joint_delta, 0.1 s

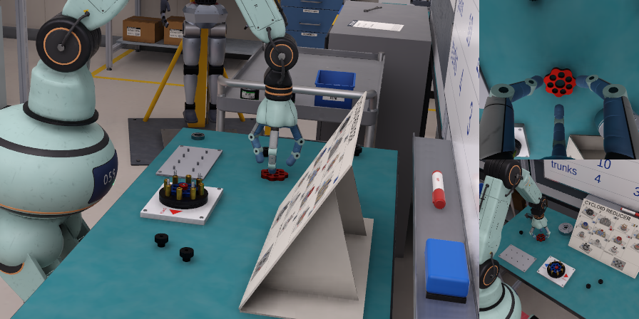R joints -8 27 114 -2 30 36, 425 66 37, 0 0 -100, 90 -44 0, 60, tips 0 -37 147, 33 19 147, -33 19 147. Torso joints 262. Base. Camera 662 -1606 656, -17 92 -34, 98 20 5

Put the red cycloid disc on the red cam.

R500506500500495500501t500500500i500500500m500500500 B500500500
